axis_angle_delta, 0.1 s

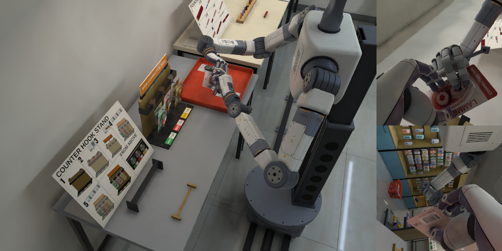R 443 -43 229, 2 85 -53, -86 28 43, 12, tips 16 33 123, 24 60 124, 6 61 124, -10 43 56, -22 42 50. L 459 -8 255, 76 -53 -37, 12 68 -73, 38, tips 15 -21 124, 24 -74 125, 6 -74 125, -10 -40 58, -21 -39 53. Base. Camera 343 1162 1182, 14 -68 -72, -98 -19 0

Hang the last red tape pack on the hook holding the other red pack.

right position: 0.0 0.0 0.0; rotation: 0.12 -0.87 0.48 0.1; gripper: 1.2; thumb: 0.0 -0.2 0.0; index: 0.0 0.1 0.0; middle: 0.0 0.1 0.0; ring: 0.0 0.0 0.1; little: 0.0 0.0 0.0
left position: 0.0 0.0 0.0; rotation: 0.14 0.99 -0.10 0.1; gripper: 2.2; thumb: 0.4 -3.9 -1.5; index: -0.2 2.1 -0.5; middle: 0.0 2.0 -0.7; ring: 0.0 0.0 0.0; little: 0.0 -0.1 -0.1
base: 0.0 0.0 0.0
